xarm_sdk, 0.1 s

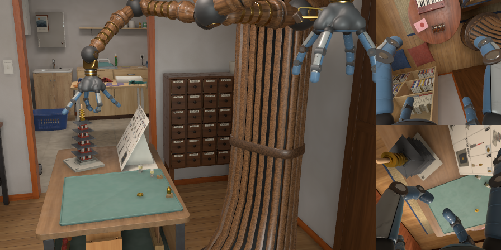R 493 -618 314, 0 -1 -100, 11 99 -1, 35, tips 0 -27 163, 144 0 160, 0 27 163, -146 0 158. L 472 564 607, 0 0 -100, 0 -100 0, 195, tips 0 110 179, 110 0 179, 0 -110 179, -110 0 179. Base. Camera 1467 983 721, -69 -67 -25, -70 72 1
right.set_servo_cartesian([492.9, -617.6, 314.2, -179.4, -0.1, 173.6])
right.set_gripper_position(151)
right.move_thumb(0.0, -27.1, 162.9)
right.move_index(143.6, 0.0, 159.8)
right.move_middle(0.0, 27.2, 162.8)
right.move_ring(-145.9, -0.1, 157.7)
left.set_servo_cartesian([471.5, 564.1, 606.9, 180.0, 0.0, 0.0])
left.set_gripper_position(850)
left.move_thumb(0.0, 109.8, 178.8)
left.move_index(109.8, 0.0, 178.8)
left.move_middle(0.0, -109.8, 178.8)
left.move_ring(-109.8, 0.0, 178.8)
base.move(0.0, 0.0, 0.0)

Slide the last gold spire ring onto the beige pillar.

right.set_servo_cartesian([497.3, -568.2, 291.9, -179.4, -0.1, 174.3])
right.move_thumb(0.0, -27.2, 162.9)
right.move_index(146.9, 0.0, 156.5)
right.move_middle(0.4, 27.6, 162.8)
right.move_ring(-146.2, -0.1, 157.8)
left.set_servo_cartesian([471.4, 563.6, 607.2, 180.0, 0.0, 0.0])
base.move(-0.1, 0.0, 0.0)
